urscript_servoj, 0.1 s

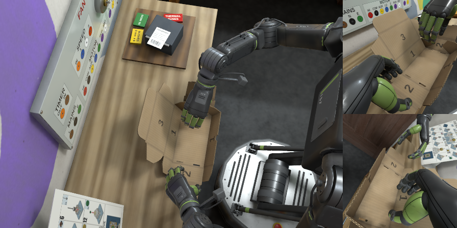R joints 49 20 -53 102 66 -79 -29, 426 27 908, 9 -1 -100, 0 100 -1, 49, tips 15 15 124, 21 79 125, 4 79 126, -12 80 122, -27 82 109. L joints -1 35 10 114 76 -77 -7, 393 238 886, -13 -49 -87, -89 44 -11, 58, tips 15 -10 124, 21 -83 125, 4 -84 125, -12 -84 122, -27 -86 109. Torso joints 433. Base. Camera 378 484 1973, 12 -38 -92, -95 -31 1
servoj([0.8506, 0.3411, -0.9252, 1.7837, 1.1489, -1.3783, -0.5019]) # right
rq_move(125) # right
set_thumb([0.015, 0.015, 0.124]) # right
set_index([0.021, 0.079, 0.125]) # right
set_middle([0.004, 0.079, 0.126]) # right
set_ring([-0.012, 0.080, 0.122]) # right
set_little([-0.027, 0.082, 0.109]) # right
servoj([-0.0205, 0.6191, 0.1733, 1.9821, 1.3335, -1.3513, -0.1250]) # left
rq_move(100) # left
set_thumb([0.015, -0.010, 0.124]) # left
set_index([0.021, -0.083, 0.125]) # left
set_middle([0.004, -0.084, 0.125]) # left
set_ring([-0.012, -0.084, 0.122]) # left
set_little([-0.027, -0.086, 0.109]) # left
set_torso([0.433])
set_base([0.000, 0.000, 0.0000])

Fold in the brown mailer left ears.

servoj([0.8069, 0.3359, -0.9480, 1.7537, 1.1124, -1.3227, -0.5387]) # right
rq_move(122) # right
set_thumb([0.015, 0.014, 0.124]) # right
set_index([0.021, 0.080, 0.125]) # right
servoj([-0.2272, 0.4652, 0.3939, 2.0347, 1.3133, -1.1846, 0.0649]) # left
set_middle([0.004, -0.083, 0.126]) # left
set_torso([0.432])
set_base([0.000, 0.000, 0.0002])
